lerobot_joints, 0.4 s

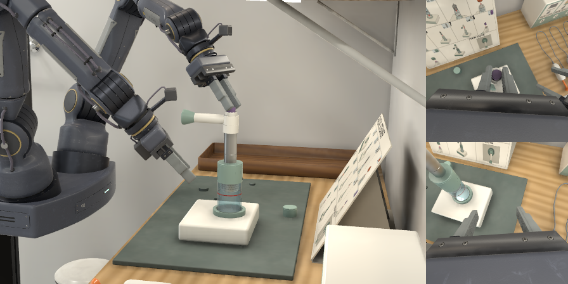R joints -19 11 -32 119 43 20 100, 493 -235 998, 60 29 -74, 43 -90 0, 74. L joints -32 30 8 87 138 -42 36, 547 -62 1118, 59 -25 -77, -38 -92 0, 19. Torso joints 501. Base. Camera 896 -1514 1343, -25 94 -21, 96 26 1
{"right_j1.pos": -18.8, "right_j2.pos": 11.4, "right_j3.pos": -32.1, "right_j4.pos": 118.7, "right_j5.pos": 43.4, "right_j6.pos": 19.7, "right_j7.pos": 99.9, "right_grip.pos": 68, "left_j1.pos": -32.4, "left_j2.pos": 30.3, "left_j3.pos": 8.1, "left_j4.pos": 86.5, "left_j5.pos": 137.5, "left_j6.pos": -42.4, "left_j7.pos": 36.1, "left_grip.pos": 17, "t1.pos": 501.3, "forward.pos": 0.0, "left.pos": 0.0, "turn_left.pos": 0.0}

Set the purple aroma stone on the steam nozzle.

{"right_j1.pos": -18.8, "right_j2.pos": 11.4, "right_j3.pos": -32.1, "right_j4.pos": 118.7, "right_j5.pos": 43.4, "right_j6.pos": 19.7, "right_j7.pos": 99.9, "right_grip.pos": 68, "left_j1.pos": -32.5, "left_j2.pos": 30.5, "left_j3.pos": 7.9, "left_j4.pos": 86.8, "left_j5.pos": 137.2, "left_j6.pos": -42.0, "left_j7.pos": 36.6, "left_grip.pos": 52, "t1.pos": 501.2, "forward.pos": 0.0, "left.pos": 0.2, "turn_left.pos": 0.0}
